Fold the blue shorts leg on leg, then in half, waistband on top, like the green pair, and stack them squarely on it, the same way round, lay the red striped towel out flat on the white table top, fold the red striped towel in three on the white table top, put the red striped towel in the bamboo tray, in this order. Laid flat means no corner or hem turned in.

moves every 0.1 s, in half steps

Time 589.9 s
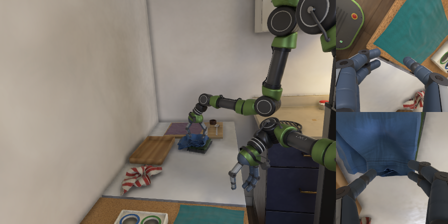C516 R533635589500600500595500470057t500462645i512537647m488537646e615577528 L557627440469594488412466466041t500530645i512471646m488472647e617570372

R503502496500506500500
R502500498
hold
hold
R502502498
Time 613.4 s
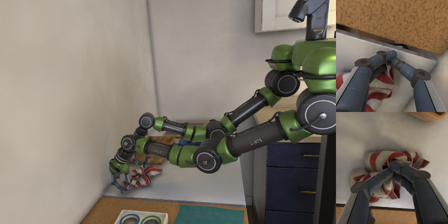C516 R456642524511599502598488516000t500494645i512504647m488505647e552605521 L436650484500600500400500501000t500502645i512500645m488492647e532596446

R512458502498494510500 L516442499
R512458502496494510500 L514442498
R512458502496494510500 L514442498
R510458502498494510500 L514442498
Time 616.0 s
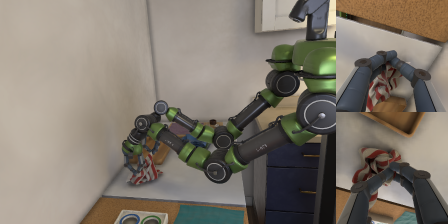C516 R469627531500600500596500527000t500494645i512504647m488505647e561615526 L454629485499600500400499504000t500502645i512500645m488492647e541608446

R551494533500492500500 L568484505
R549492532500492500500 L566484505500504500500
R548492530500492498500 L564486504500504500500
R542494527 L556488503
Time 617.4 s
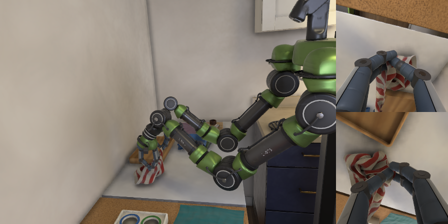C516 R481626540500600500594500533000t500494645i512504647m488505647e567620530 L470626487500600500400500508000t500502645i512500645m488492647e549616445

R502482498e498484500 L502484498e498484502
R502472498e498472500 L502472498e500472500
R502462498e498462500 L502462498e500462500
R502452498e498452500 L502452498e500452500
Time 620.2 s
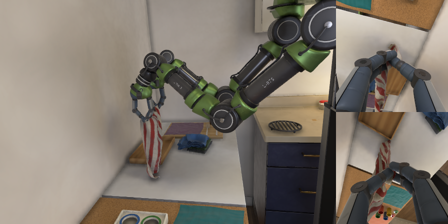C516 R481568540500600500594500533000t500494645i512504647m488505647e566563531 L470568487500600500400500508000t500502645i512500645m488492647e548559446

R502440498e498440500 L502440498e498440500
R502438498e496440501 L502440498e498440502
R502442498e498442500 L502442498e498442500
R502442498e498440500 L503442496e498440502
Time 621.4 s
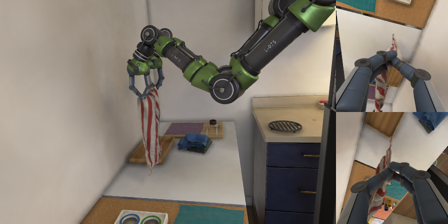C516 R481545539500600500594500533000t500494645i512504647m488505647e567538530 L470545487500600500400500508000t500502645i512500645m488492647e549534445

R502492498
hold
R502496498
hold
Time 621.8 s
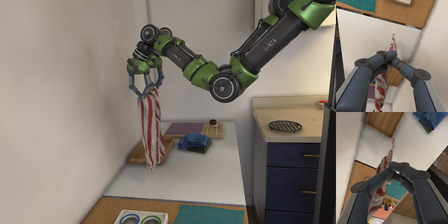C516 R481544540500600500594500533000t500494645i512504647m488505647e567538530 L469544487500600500400500508000t500502645i512500645m488492647e549534445

hold
hold
L502496498
hold
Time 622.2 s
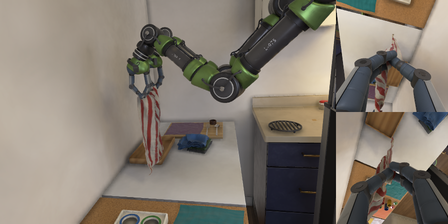C516 R481544539500600500594500533000t500494645i512504647m488505647e567538530 L470544487500600500400500508000t500502645i512500645m488492647e549534445

hold
hold
hold
hold
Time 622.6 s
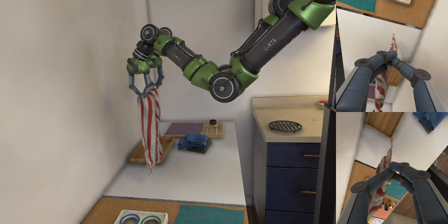C516 R481544540500600500594500533000t500494645i512504647m488505647e567538530 L469544487500600500400500508000t500502645i512500645m488492647e549534445

hold
hold
hold
hold
hold
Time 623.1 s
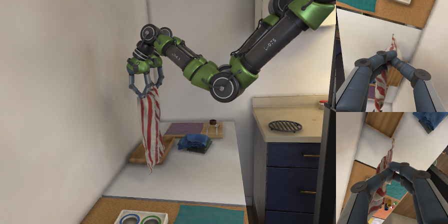C516 R481544540500600500594500533000t500494645i512504647m488505647e567538530 L469544487500600500400500508000t500502645i512500645m488492647e549533445

R502502498 L503502496
R504508499 L503508496
R504514501 L503514494
R504520501 L503520494500502502500
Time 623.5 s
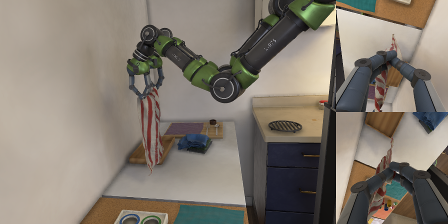C516 R481545540500600500594500533000t500494645i512504647m488505647e567538530 L469545487500600500400500508000t500502645i512500645m488492647e549534445

R506526503 L503526494
R508532503 L505532493
R508538503 L505538493500502500500
R510542502 L506542491500502500500
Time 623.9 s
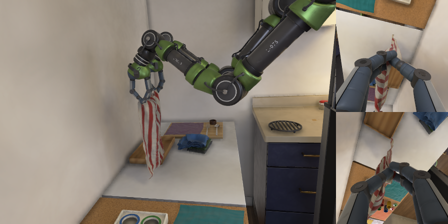C516 R482550540500600500594500533000t500494645i512504647m488505647e570540530 L470550486500600500400500509000t500502645i512500645m488492647e551536444

R510546502 L508546491500504500500
R512552500 L509552491
R512554500502500502500 L511554494500504502500
R514554498501500504500 L513556494499502504500
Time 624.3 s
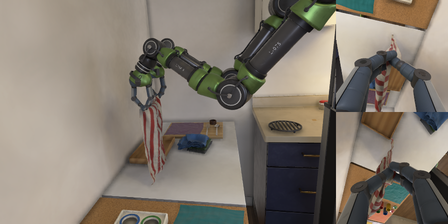C516 R483558541500600500594500533000t500494645i512504647m488505647e574543530 L471557485500600500401500511000t500502645i512500645m488492647e554539441

R516554499 L515556494501502506500
R519554497501500506500 L517554493501500506500
R521554495501500506500 L521552493503500507500
R523552494501500508500 L525550494503500507500
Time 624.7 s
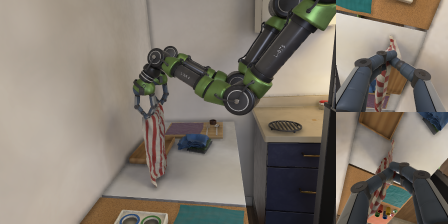C516 R485566540497600501594502533000t500494645i512504647m488505647e580547528 L473566485497600500401497511000t500502645i512500645m488492647e560544439

R528546492503500507500 L530546493503500507500
R534542491503500507500 L534542491501500506500
R542538491501500506500 L540540488501500506500
R547538487501500506500 L547538487501500506500
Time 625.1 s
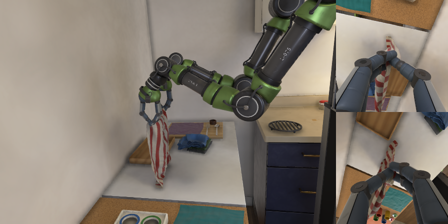C516 R489573540494600502594505534000t500494645i512504647m488505647e588552526 L476573484494600501401494511000t500502645i512500645m488492647e566549435

R551536488 L551536488501500506500
R553536488501500504500 L553534488
R551534488501500504500 L551534488501500504500
R550534490501500504500 L549536488501500504500
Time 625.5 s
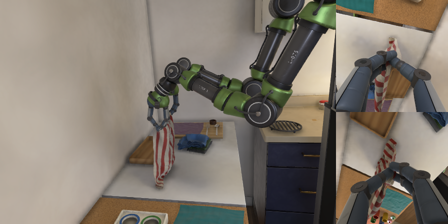C516 R496579538491600502594508534000t500494645i512504647m488505647e597556524 L484578482491600502401491511000t500502645i512500645m488492647e574553431

R548536490501500504500 L549536488
R549536488501500504500 L549536488501500504500
R549536488 L549534488
R549534488501500504500 L549536488
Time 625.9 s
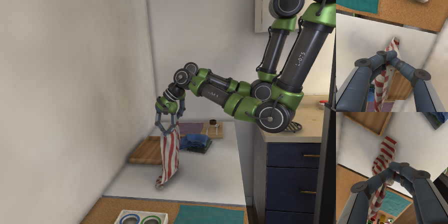C516 R504585536489599502594510534000t500494645i512504647m488505647e607559522 L492585480488599502401488511000t500502645i512500645m488492647e582556427

R548534490 L549536488502500502500
R548534490501500504500 L549536488501500504500
R548536490 L549536488
R549536488 L549534488
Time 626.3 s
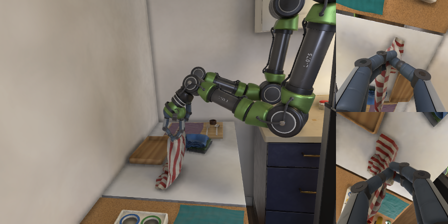C516 R511590535487599503593511534000t500494645i512504647m488505647e616560520 L499590479486599503402486511000t500502645i512500645m488492647e589559422

R548536490499500504500 L549536488500500502500
R546536489501500504500 L546536489501500504500
R546536489 L546536489
R546538489501500504500 L546538489501500504500
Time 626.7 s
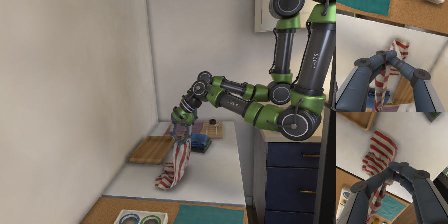C516 R518596533485599503593513534000t500494645i512504647m488505647e625561518 L506596477485599503402485511000t500502645i512500645m488492647e596560418

R546538489 L546538489
R546538489501500504500 L546538489501502504500
R546538489 L544538489
R546538489501500504500 L544540489501500504500
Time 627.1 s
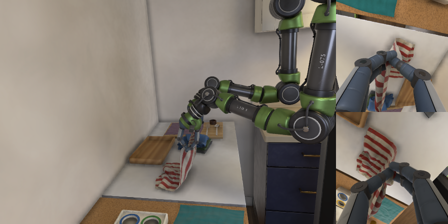C516 R525602532483599504593515534000t500494645i512504647m488505647e634561516 L513602476483598503402483511000t500502645i512500645m488492647e602561412

R544540489 L544540489501500504500
R544540491501500504500 L544540489
R544540491 L544540489501500504500
R544540491501500504500 L544540489
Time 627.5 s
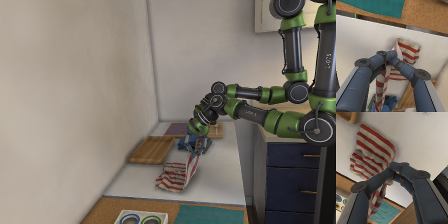C516 R531609530481598504593516534000t500494645i512504647m488505647e642560514 L519608475481598504403480511000t500502645i512500645m488492647e606561408

R544542489501500504500 L544542489501500504500
R544542491 L542542491
R542542491501500504500 L542542489501500504500
R542542491501500504500 L542542491
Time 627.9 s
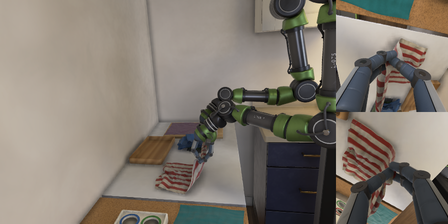C516 R538615529480598505592518534000t500494645i512504647m488505647e649558512 L526615473479598504403478511000t500502645i512500645m488492647e610560403

R542542491501502506500 L542542489501500504500
R542542491 L542542491501500504500
R542544491501500504500 L540544488
R540544490501500504500 L540544490501500504500
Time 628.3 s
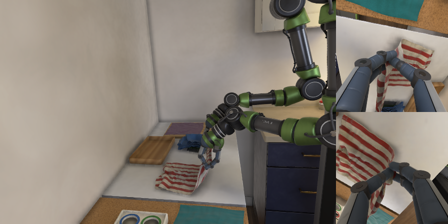C516 R544622527477597505592520534000t500494645i512504647m488505647e656556511 L532622472477597505403476510000t500502645i512500645m488492647e613560398

R540546492501500504500 L540544490501500504500
R540544492501500506500 L540546490501502506500
R540546492 L538546492
R538546492501500506500 L538546490501500504500
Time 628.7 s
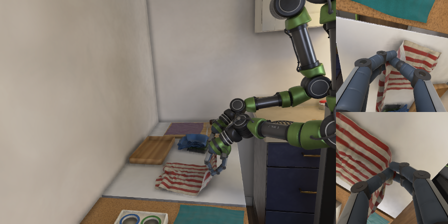C516 R550629526474596506591522534000t500494645i512504647m488505647e661554509 L538629470474596505404473511000t500502645i512500645m488492647e614559395

R538548492 L538546492501500504500
R536546492501500506500 L536546492501500506500
R534544493501500506500 L534546491501500506500
R534544493501500506500 L532542491501500506500
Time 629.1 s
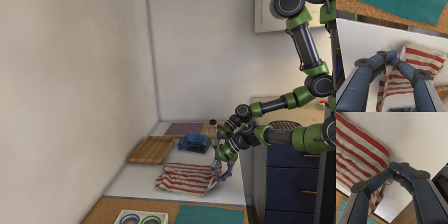C516 R555636525472596506591525534000t500494645i512504647m488505647e664553508 L543636469471596506405471510000t500502645i512500645m488492647e614559392

R530540493501500506500 L530540493501500506500
R525536494501500506500 L525536494501500506500
R521530495501500506500 L521530495
R519526497 L517526495501500504500
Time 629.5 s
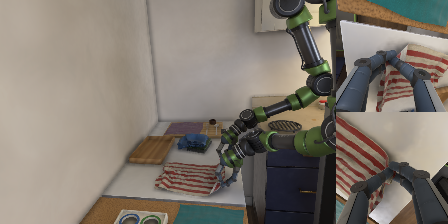C516 R559642524468595506590528534000t500494645i512504647m488505647e665552508 L547642468468595506406467510000t500502645i512500645m488492647e613559391

R516522499501502504500 L515522496
R512516498 L511516498502500502500
R509510497 L509510497
hold
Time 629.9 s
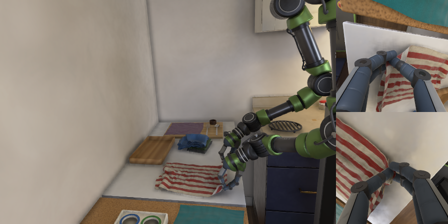C516 R561645524467594507590529534000t500494645i512504647m488505647e666552508 L549645468467594507406466510000t500502645i512500645m488492647e612559391

L502502498
hold
R500500500
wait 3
R500500500 L500500500
hold
hold
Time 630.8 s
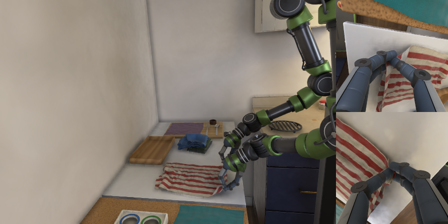C516 R561645523467594507590529534000t500494645i512504647m488505647e666552508 L549645468467594507406466510000t500502645i512500645m488492647e612559391

R502502498 L500502498500502502500
R507504497502502500500 L501502496
R511506492502504500500 L503504492502504500500
R516506490502506500500 L506506489502504498500
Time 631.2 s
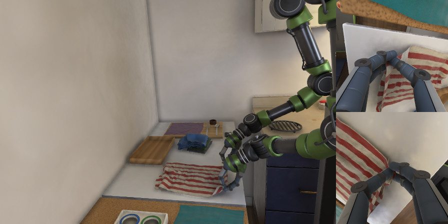C516 R562646523467594508590529533000t500494645i512504647m488505647e667552509 L549646467466594508407466511000t500502645i512500645m488492647e612559391

R516508486502506500500 L506508487502506498500
R517510484502508500500 L506510487502506500500
R517512484502508498500 L506510487502508500500
R516512486502508498500 L504512487502508500500
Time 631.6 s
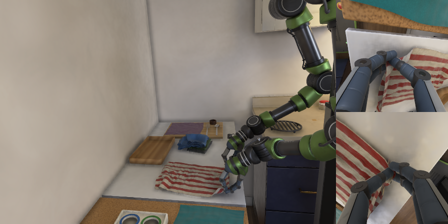C516 R565648521468594510591528530000t500494645i512504647m488505647e669551513 L550647465467594510407466514000t500502645i512500645m488492647e613558389

R516512488500508498500 L504512487502508498500
R512510488500508500500 L502512488
R510510489500508500500 L502512490500506498500
R506508491500506500500 L500512490498506498500
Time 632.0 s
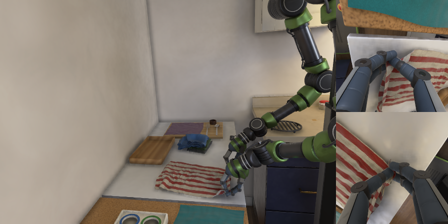C516 R567649519468594511592528526000t500494645i512504647m488505647e670551518 L550649464468594511407466517000t500502645i512500645m488492647e614558387

L499510492498506498500
hold
L500502498
hold
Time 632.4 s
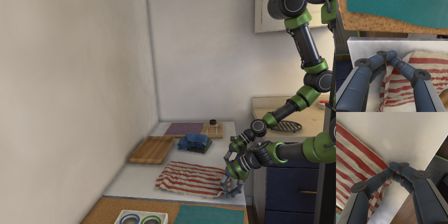C516 R567650518468594511593528525000t500494645i512504647m488505647e670551519 L550650463469594512407467519000t500502645i512500645m488492647e615558387

hold
hold
hold
R502500500499500496500i500475485 L502500498498500498500t500472481i500518489m500526486
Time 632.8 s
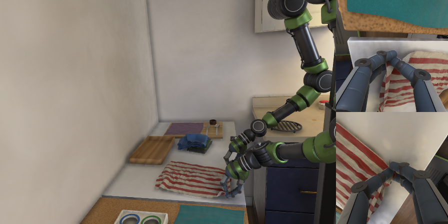C516 R567650518468594512593528525000t500494645i512504647m488505647e670551519 L550650463469594512407467519000t500502645i512500645m488492647e615558387

R504502501499498492500t500519488i500485491m500484491 L502500498497500493500t500483488i500508494m500517491
R506502501498496489500t500497497i500505497m500505497 L505500497496502489500t500505498i500490500m500498498
R508502501498494488500t500482500i500516499m500519499 L505502495496502487500t500519501i500479502m500485500
R508502501496492487500t500479501i500522500m500521500 L507502493494502487500t500523501i500481502m500482500
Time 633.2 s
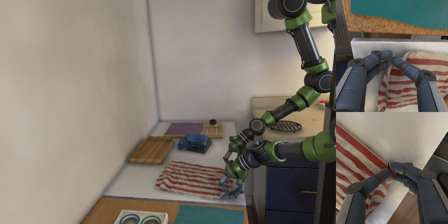C516 R568650518473596510593523527011t500485644i512512645m488514645e669551517 L551651462474596509406473520009t500512644i512488646m488485646e616558388

R508502499496492485500t500482502m500518501 L507502495494502487500t500521502i500483502m500484501
R508502499496492485500t500493501i500510501m500508501 L507502495494502487500t500510500m500493500
R508504501496492485500i500503501m500502501 L507502497494502485500t500503500
R508504501496492485500 L507502495496502485500
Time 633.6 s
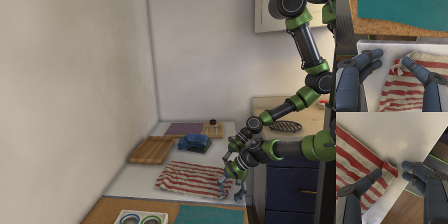C516 R569651518481598507594516531035t500473646i512526647m488526647e668551514 L552651462481598507404480522034t500527645i512476647m488475647e616558388

R508504501496492485500m500499500 L507502495496502485500
R508502501496492485500 L507502495494502487500
R510502502496492485500 L507502495494502487500
R510504502498494488500 L505502495494500487500
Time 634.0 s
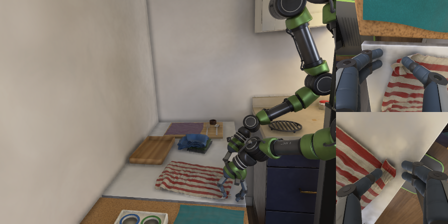C516 R570651519488599504593510535035t500474646i512526647m488525647e666552512 L553652461489599504403488523034t500527645i512475647m488475647e617558390

R508504501498494489500 L505502495496500487500
hold
R504500501499498496500
hold
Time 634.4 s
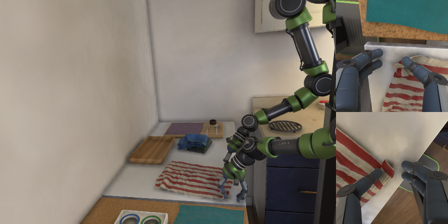C516 R571652519492600503593506536035t500474646i512526647m488525647e665553511 L554652460493600503403493523034t500527645i512475647m488475647e617558391

hold
hold
R498498500500500498500 L500494500498502500500
R498494500501500496500 L500490500498502498500
R494490499499500494500 L498482500497504495500
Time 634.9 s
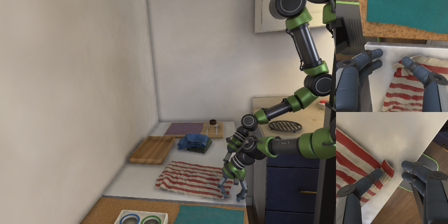C516 R571652519493600503593505536035t500474646i512526647m488525647e665553511 L554651460494600502403493524034t500527645i512475647m488475647e617558391

R494486501499502492500 L498476502497504493500
R492482501498502489500 L496470501497506491500
R490480500498504488500 L493466503496506489500
R490482500498504486500 L493468503496508487500
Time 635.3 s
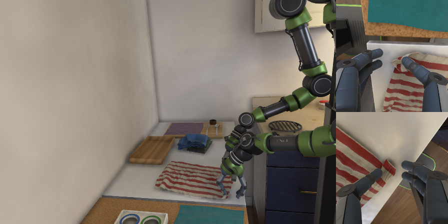C516 R570649519498600502594501535035t500474646i512526647m488525647e663554512 L553647460498600501404498526034t500527645i512475647m488475647e618558391

R490484500499506484500 L491472507494508485500
R488488500501506484500 L490482511494510485500
R488492500501506484500 L489490516494510485500
R486494498503506484500 L490496525494512485500
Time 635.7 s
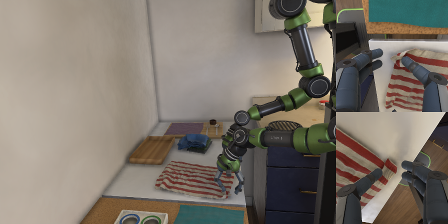C516 R569647519506600502594493532035t500474646i512526647m488525647e660555513 L552644462506600498405506531034t500527645i512475647m488475647e617559394

R487496496505508485500 L489498533494512485500
R487496496505508485500 L489498541494512485500
R485498493507508485500 L489500545494512485500
R487498494505508485500 L491500543494512485500
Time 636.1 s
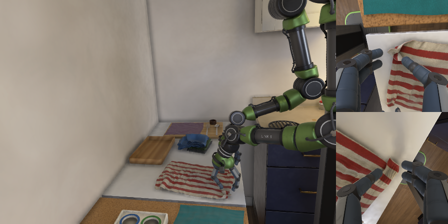C516 R567647518515599504595485528035t500474646i512526647m488525647e655557516 L550644467514599494408515537034t500527645i512475647m488475647e612560401

R489498494505506485500 L491500541494512485500
R491498494504506487500 L495500532496510487500
R495500495504504488500 L498504524496508489500
R495504495 L500510514
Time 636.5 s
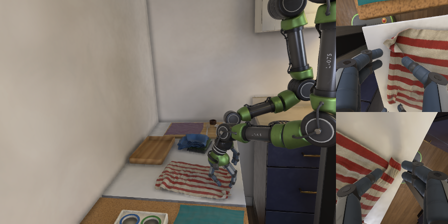C516 R565647518522597505594478525035t500474646i512526647m488525647e650558517 L549644472520598490411522541034t500527645i512475647m488475647e606561407

R499508496 L500514512
R499514496 L501522508
R501516496 L501524506
R500518498 L501526504
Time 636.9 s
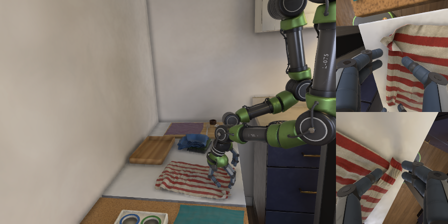C516 R564649517524597506594475524035t500474646i512526647m488525647e648559517 L549647474522597489413524542034t500527645i512475647m488475647e604561410

R500516498 L502524502
R502514498 L502522500
R500510498 L502516500
hold
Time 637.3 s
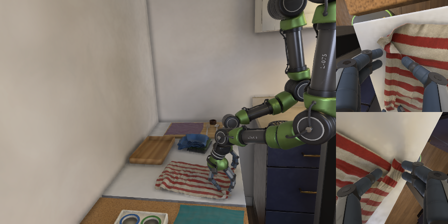C516 R564651517524597506594475524035t500474646i512526647m488525647e647559517 L549651475522597489413524542034t500527645i512475647m488475647e603561411

L502504500
hold
hold
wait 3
R504500499
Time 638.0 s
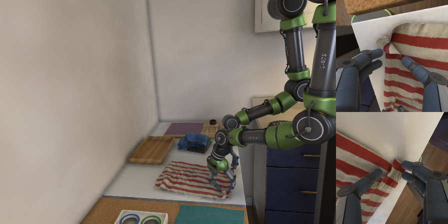C516 R564651517524597506594475524035t500474646i512526647m488525647e647559517 L549651475522597489413524542034t500527645i512475647m488475647e603561411

hold
hold
hold
R504498499 L505500497
R509498497 L507500495
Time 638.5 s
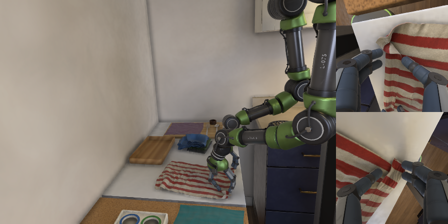C516 R565652517524597506594475524035t500474646i512526647m488525647e647559517 L549651475522597489413524542034t500527645i512475647m488475647e603561411

R515498496 L511500494
R521500495 L516500490
R523500496 L520500489
R525500496 L523500485
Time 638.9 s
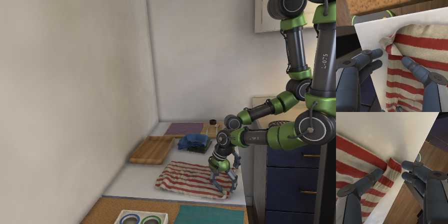C516 R567652516524597506594475524035t500474646i512526647m488525647e649558518 L551652474522597489413524542034t500527645i512475647m488475647e604561410

R525500496 L523500485
R527500494 L521500485
R525500494 L521500483
R525500494 L521500483
